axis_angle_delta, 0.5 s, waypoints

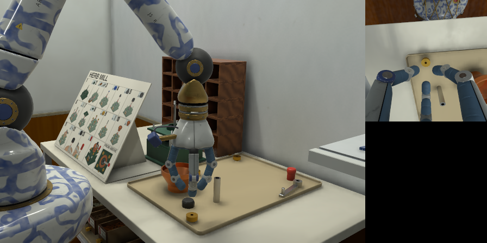R 388 -150 906, 0 0 -100, 55 83 0, 30, tips 0 -23 146, 19 11 146, -20 11 147. Base. Camera -52 -717 1219, 57 79 -23, 81 -59 1

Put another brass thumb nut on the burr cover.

position: 0.3 -0.1 -6.5; rotation: 0.32 0.93 0.20 0.2; gripper: 3.4; thumb: 0.0 -0.2 0.0; index: 0.2 0.2 0.0; middle: -0.2 0.1 0.0
base: 0.0 0.0 0.0
